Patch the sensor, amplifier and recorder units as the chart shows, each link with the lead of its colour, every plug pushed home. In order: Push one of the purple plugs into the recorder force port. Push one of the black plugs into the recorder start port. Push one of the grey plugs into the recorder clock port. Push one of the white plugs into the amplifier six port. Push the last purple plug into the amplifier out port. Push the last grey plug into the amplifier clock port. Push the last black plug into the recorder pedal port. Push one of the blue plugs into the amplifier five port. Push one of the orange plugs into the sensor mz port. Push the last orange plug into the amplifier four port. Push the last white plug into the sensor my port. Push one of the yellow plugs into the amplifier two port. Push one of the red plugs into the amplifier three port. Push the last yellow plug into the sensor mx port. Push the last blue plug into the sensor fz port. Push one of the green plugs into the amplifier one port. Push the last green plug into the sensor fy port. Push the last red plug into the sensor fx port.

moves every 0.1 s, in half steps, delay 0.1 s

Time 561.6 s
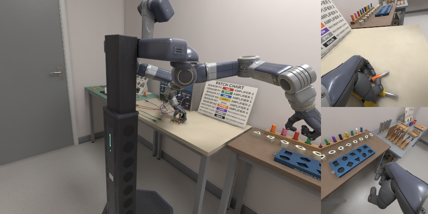C518 R626564387502590544590518460011t517529606i518565608m506543574r490540566l479539559e598511448 L542625544492592461402499519005t525470608i518443609m507456568r491460560l478461554e528541509

L510500498500474498500t497508500i499491499m500500502r500500502l500500502
L512504498500472498500t494504499r500499503l501501502e502482492
L512506500500474500500t494499498m500500505r500500504l501501503
L510506500500480500500t496496499m500500505r499499503l500500502
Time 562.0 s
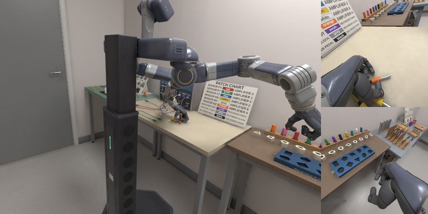C518 R626564387502590544590518460011t517529606i518565608m506543574r490540566l479539559e598510448 L546626544500592460400500499015t520475607i517435608m507456570r491460563l479462556e528537506

L506504500500486500500r499500502l500500502
L502500500500492500500t499498500r500500502
Lt499499500l500500502
hold
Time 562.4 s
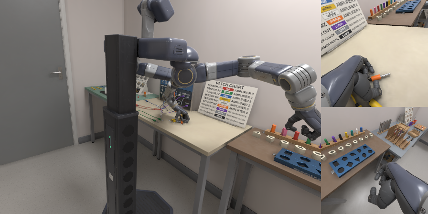C518 R626564387502590544590518460011t517529606i518565608m506543574r490540566l479539559e598510448 L547626544503592460400500492012t518472607i517434608m507456574r490460565l479462558e528537505

L498500500
hold
hold
hold
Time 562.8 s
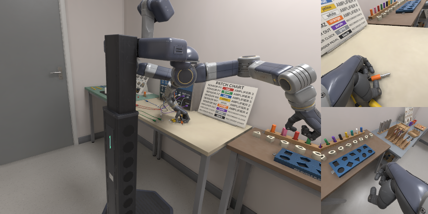C518 R626564387502590544590518460011t517529606i518565608m506543574r490540566l479539559e598510448 L547626544503592460400500492011t518472607i517434608m507456574r490460566l478461559e528537505

L492504500500502498500t500499499i501502499
L488506500498504498500t500494498i501507497m500500498r500500498l501499498
L490504500498504500500t500496500i501505500m500500501r500500501l501500500
Li500504501r500500501
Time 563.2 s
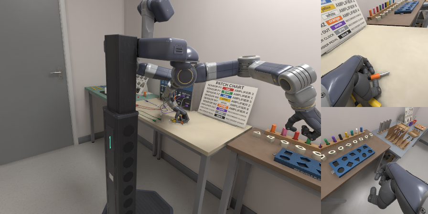C518 R626564387502590544590518460011t517529606i518565608m506543574r490540566l479539559e598510448 L546627543502591459400500494005t518468605i518439606m507456573r490460565l479461558e528538506

L498502500t499499501i500503501l500500501
Lt499498501i500504501
Lt499500500i500501500
Lt501491496i502509496m500500497r500500498l500500499
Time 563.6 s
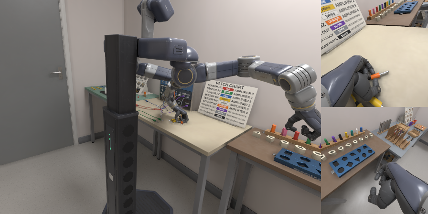C518 R626564387502590544590518460011t517529606i518565608m506543574r490540566l479539559e598510448 L546627544503591459400500494003t518467606i518441608m507457575r490460566l479461559e528538506

Lt501483491i503516490r500500497l500500497
Lt502479488i504519487m500500497l501500497
Lt502479488i503519488m500500497r500500497
Lm500500497r500500497l501499498
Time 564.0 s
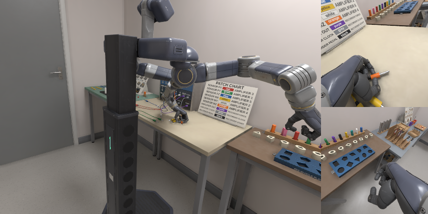C518 R626564387502590544590518460011t517529606i518565608m506543574r490540566l479539559e598510448 L546627544502591459400500494001t518465605i519443607m507456571r490460563l479461557e528538506

Lm500500497l500500498
Lm500500497r500500497l500500498
L498500500m500500497l500500498
L498482500m500500497r499500497l500499498
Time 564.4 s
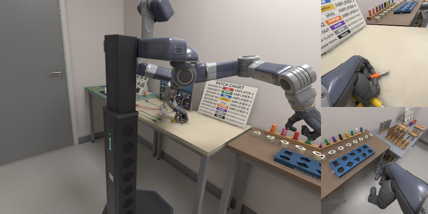C518 R626564387502590544590518460011t517529606i518565608m506543574r490540566l479539559e598510448 L546627544502591459400500494000t518465606i519443607m507456567r491460560l479461554e528538506

L498458500
L498428500t502484490i503516490m500500497r500499498l500499498e504452488
L496410502500498500500t501488493i502512493r500499498l500499498e504436486
L490410518500488502500t501490495i502510495m500499498r500499498e502440492
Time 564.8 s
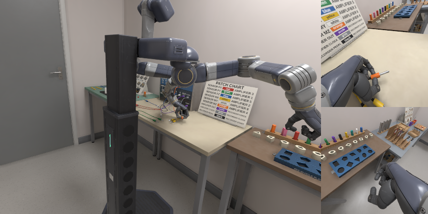C518 R626564387502590544590518460011t517529606i518565608m506543574r490540566l479539559e598510448 L546613544503592460400500494001t518465606i519443607m507456564r490459557l478459551e528528503

Re500502498 L484420538498476502500t501488493i502512493r500499499l500499499e502450504
L480438550498468504500t502485492i502514491m500499499r500498499e502458512
L478454554498466504500t502483490i501516490e502468518
L478464556498466504500t502484491i502515491e502474522
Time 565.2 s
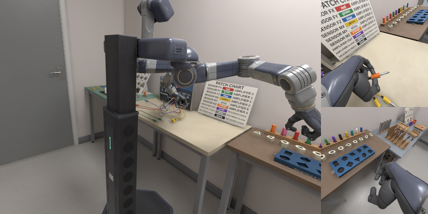C518 R626564387502590544590518461011t517529606i518565608m506543574r490540566l479539559e598511448 L543598554509591460404498472001t518465606i519443607m507455562r490457556l478458551e529519505

L478470554498464504500t501488494i502511494r499499499e502474518
L476470554498464504500t501491495i501509495
L476472554498464504500
L476472556498464504500
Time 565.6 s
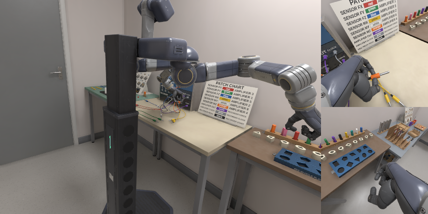C518 R626564387502590544590518460011t517529606i518565608m506543574r490540566l479539559e598510448 L538592566517591463416494446001t517466606i519443607m507455562r490457555l478458550e529514510

L478472554498464504500
L478472554498464502500e498476516
L476472554498464502500e496474520
L476472554498464504500
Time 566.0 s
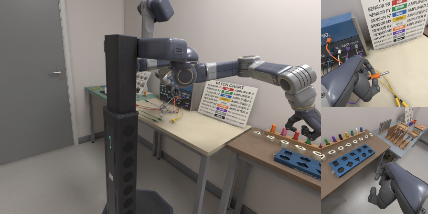C518 R626564387502590544590518460011t517529606i518565608m506543574r490540566l479539559e598511448 L534585579525591467434491425001t517466606i519443607m507455562r490457555l478458550e529509514

L478474554498464504500
L478474554498464502500
L478474554496464502500
L478476554496464502500e496482518
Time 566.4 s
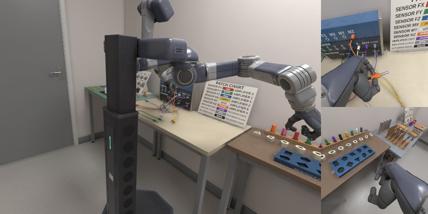C518 R626564387502590544590518460011t517529606i518565608m506543574r490540566l479539559e598511448 L530580591532591472458487410001t517466606i519443607m507455562r490457555l478458550e528506517

L478478554496466502500
L478480552496466500500
L476486552498464500500
L476492552498464502500
